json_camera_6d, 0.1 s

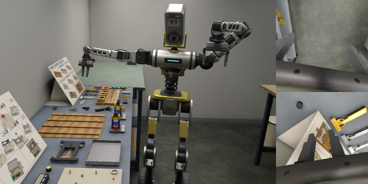R -435 -136 2029, -11 99 5, 94 12 -31, 28. L 439 -164 1426, -4 96 29, 99 9 -14, 110. Base. Camera 595, 4 -96 -29
{"right": {"position": [-0.435, -0.136, 2.029], "rotation": [0.312, -0.018, 0.950, 0.944, 0.121, -0.308], "gripper": 0.028}, "left": {"position": [0.439, -0.164, 1.426], "rotation": [0.162, -0.283, 0.946, 0.986, 0.085, -0.143], "gripper": 0.110}, "base": [0.000, 0.000, 0.000]}

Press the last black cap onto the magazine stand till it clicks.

{"right": {"position": [-0.462, -0.119, 2.069], "rotation": [0.476, 0.020, 0.879, 0.863, 0.183, -0.471], "gripper": 0.028}, "left": {"position": [0.438, -0.164, 1.426], "rotation": [0.162, -0.282, 0.946, 0.986, 0.085, -0.144], "gripper": 0.110}, "base": [0.000, 0.000, 0.000]}
